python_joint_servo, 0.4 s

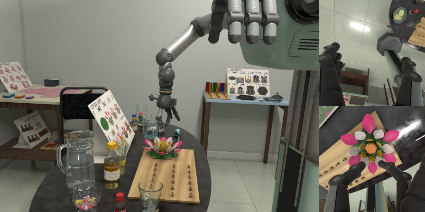R joints 71 80 -108 116 -57 -18 -108, 338 -417 158, 1 0 -100, -66 -75 -1, 26, tips 0 -23 145, 23 102 130, 0 21 147, -23 100 131. L joints 4 134 5 124 -69 40 -138, 376 413 550, 0 0 -100, 0 -100 0, 126, tips 0 76 145, 23 -74 147, 0 -74 147, -23 -74 147. Torso joints 882. Base. Camera 537 823 530, -14 -97 -22, -99 13 3
right.servo_j([1.241, 1.402, -1.884, 2.022, -0.990, -0.322, -1.892])
right.gripper.move(0.026)
right.move_thumb(0.000, -0.023, 0.145)
right.move_index(0.023, 0.102, 0.130)
right.move_middle(0.000, 0.021, 0.147)
right.move_ring(-0.023, 0.100, 0.131)
left.servo_j([0.064, 2.330, 0.091, 2.157, -1.206, 0.700, -2.410])
left.gripper.move(0.126)
left.move_thumb(0.000, 0.076, 0.145)
left.move_index(0.023, -0.074, 0.147)
left.move_middle(0.000, -0.074, 0.147)
left.move_ring(-0.023, -0.074, 0.147)
torso.move(0.882)
base.move(0.000, 0.000, 0.000)

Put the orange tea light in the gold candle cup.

right.servo_j([1.254, 1.414, -1.871, 2.039, -1.022, -0.313, -1.880])
right.move_index(0.023, 0.103, 0.129)
right.move_middle(0.000, 0.021, 0.146)
right.move_ring(-0.023, 0.103, 0.129)
